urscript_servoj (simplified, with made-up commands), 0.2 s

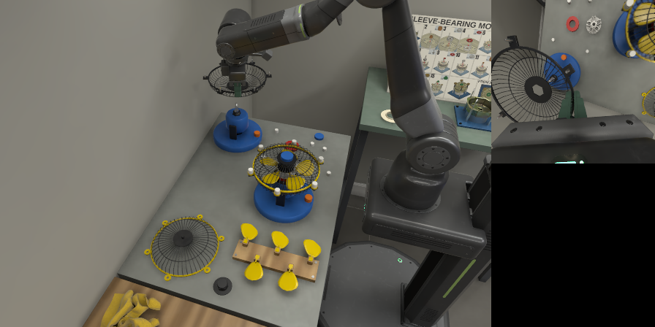R joints 0 37 75 -11 65 -15, 615 -100 272, 7 -18 -98, -34 92 -19, 4. Torso joints 482. Base. Camera 287 779 862, 24 -68 -69, -95 -31 -2
servoj([-0.0080, 0.6375, 1.3062, -0.1995, 1.1345, -0.2693])
rq_move(247)
set_torso([0.482])
set_base([0.000, 0.000, 0.0000])

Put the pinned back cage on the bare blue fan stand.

servoj([0.0191, 0.6703, 1.3824, -0.2106, 1.0015, -0.3929])
rq_move(255)
set_base([0.000, 0.000, 0.0001])
